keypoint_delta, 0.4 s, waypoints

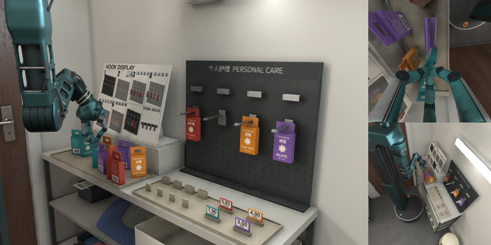R -343 307 1126, -4 97 25, -99 0 -14, 1, tips 0 -11 153, 7 4 152, -7 4 152. Base. Camera 427, 0 21 98, 100 0 0

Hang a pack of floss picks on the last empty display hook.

R500475500496500500504500501t500510495i490494494m511494493
